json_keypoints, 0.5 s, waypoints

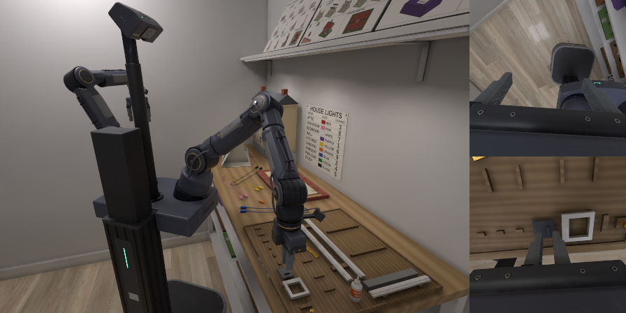R -201 -594 943, -1 0 -100, -82 -57 0, 15. L 321 310 1231, 0 0 -100, 0 -100 0, 110. Base. Camera -807 -672 1471, 89 34 -32, 34 -94 -3
{"right": {"points": [-200.2, -593.7, 1062.8, -186.7, -583.8, 942.8, -215.1, -603.7, 942.9]}, "left": {"points": [321.2, 310.2, 1350.7, 321.1, 245.3, 1230.7, 321.1, 375.3, 1230.8]}, "base": [0.0, 0.0, 0.000]}

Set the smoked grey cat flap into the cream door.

{"right": {"points": [-200.7, -594.6, 1035.8, -187.1, -584.6, 915.7, -215.6, -604.6, 915.8]}, "left": {"points": [321.3, 310.1, 1350.8, 321.1, 245.3, 1230.7, 321.1, 375.3, 1230.9]}, "base": [-0.1, 0.0, 0.000]}
